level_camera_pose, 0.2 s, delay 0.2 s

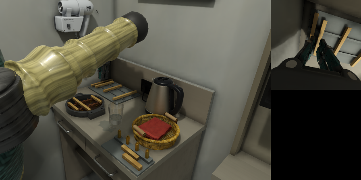R -184 452 1181, -2 100 0, 67 1 -74, 16. Base. Camera 528, 2 42 91, 100 -5 0
R454613545498600500567501426016 B500500500

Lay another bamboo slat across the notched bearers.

R451614549498600502570503428016
